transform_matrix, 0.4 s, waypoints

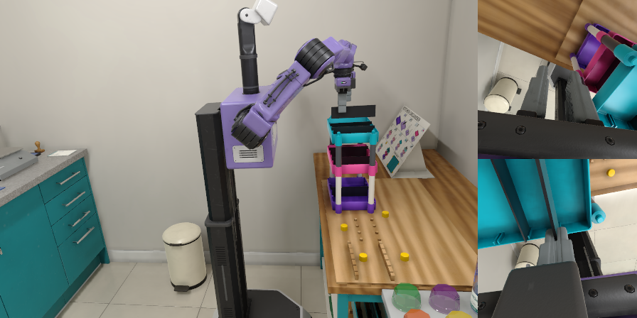R 387 54 1236, -1 0 -100, 0 -100 0, 2. L 440 361 1217, 0 -1 -100, 24 -97 0, 25. Base. Camera 232 -1342 1550, -17 93 -33, 98 15 -9
right matrix: 1.000 -0.004 -0.009 0.387 -0.004 -1.000 -0.005 0.054 -0.009 0.005 -1.000 1.236; gripper: 0.002
left matrix: 0.971 0.238 -0.001 0.440 0.238 -0.971 -0.005 0.361 -0.002 0.005 -1.000 1.217; gripper: 0.025
base: 0.000 0.000 0.000

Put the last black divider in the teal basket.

right matrix: 1.000 0.001 0.004 0.388 0.001 -1.000 -0.001 0.164 0.004 0.001 -1.000 1.241; gripper: 0.000
left matrix: 0.973 0.231 0.006 0.440 0.231 -0.973 -0.002 0.361 0.005 0.004 -1.000 1.217
